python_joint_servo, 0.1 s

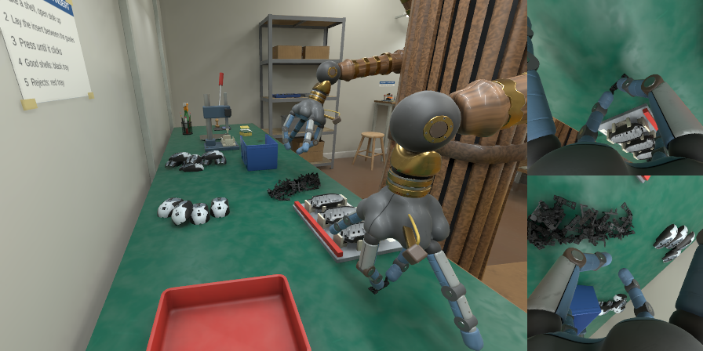R joints 7 -47 -2 129 4 -57 5, 311 -229 165, 43 3 -90, 88 -21 42, 23, tips 0 -21 179, 146 0 157, 0 22 179, -146 0 158. L joints -59 -38 40 105 29 -76 -150, 346 333 63, -3 -8 -100, 98 21 -4, 15, tips 0 18 179, 140 0 163, 0 -17 179, -140 0 163. Torso joints 627. Camera 651 644 401, -23 -91 -35, -97 25 -1
right.servo_j([0.122, -0.812, -0.037, 2.244, 0.061, -0.990, 0.080])
right.gripper.move(0.023)
right.move_thumb(0.000, -0.021, 0.179)
right.move_index(0.146, 0.000, 0.157)
right.move_middle(0.000, 0.022, 0.179)
right.move_ring(-0.146, 0.000, 0.158)
left.servo_j([-1.038, -0.655, 0.704, 1.835, 0.502, -1.326, -2.613])
left.gripper.move(0.015)
left.move_thumb(0.000, 0.018, 0.179)
left.move_index(0.140, 0.000, 0.163)
left.move_middle(0.000, -0.017, 0.179)
left.move_ring(-0.140, 0.000, 0.163)
torso.move(0.627)

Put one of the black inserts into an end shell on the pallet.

right.servo_j([0.055, -0.777, -0.004, 2.244, 0.079, -1.078, 0.009])
right.move_thumb(0.000, -0.022, 0.179)
right.move_middle(0.000, 0.022, 0.178)
right.move_ring(-0.146, 0.000, 0.157)
left.servo_j([-0.950, -0.669, 0.637, 1.885, 0.455, -1.269, -2.508])
left.gripper.move(0.012)
left.move_thumb(0.000, 0.016, 0.178)
left.move_index(0.140, 0.000, 0.162)
left.move_middle(0.000, -0.015, 0.177)
